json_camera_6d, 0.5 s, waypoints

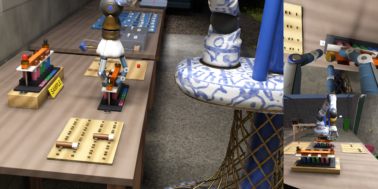R -111 -49 1261, -6 91 40, 42 -34 84, 44, tips 0 -30 147, 26 15 147, -26 15 146. Base. Camera 557, 5 -92 -39
{"arm": {"position": [-0.111, -0.049, 1.261], "rotation": [-0.907, -0.222, 0.359, 0.417, -0.342, 0.842], "gripper": 0.044, "thumb": [0.000, -0.030, 0.147], "index": [0.026, 0.015, 0.147], "middle": [-0.026, 0.015, 0.146]}, "base": [0.000, 0.000, 0.000]}

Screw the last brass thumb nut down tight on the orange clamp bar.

{"arm": {"position": [-0.111, -0.049, 1.261], "rotation": [-0.816, 0.181, -0.550, -0.575, -0.362, 0.734], "gripper": 0.043, "thumb": [0.000, -0.029, 0.146], "index": [0.025, 0.015, 0.147], "middle": [-0.025, 0.015, 0.146]}, "base": [0.000, 0.000, 0.000]}
